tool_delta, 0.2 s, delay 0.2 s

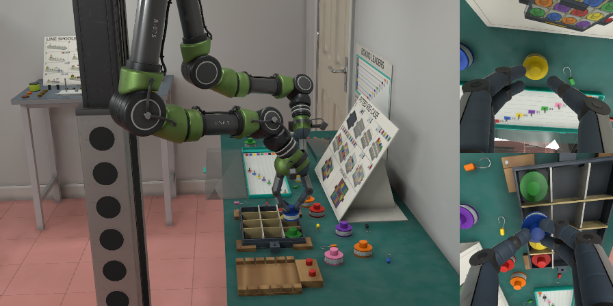R 145 637 1466, 0 100 0, -100 0 -2, 10, tips 0 -15 145, 12 13 147, -12 12 146. L 214 653 1859, 0 100 0, 3 0 -100, 28, tips 0 23 146, 12 -22 147, -12 -22 147. Base. Camera 721, -1 32 95, 100 3 0

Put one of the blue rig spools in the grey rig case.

R499499515495505499490t500510497i500491497m500493497 L500500500500500500501t500500500i500500500m500500500 B500500500
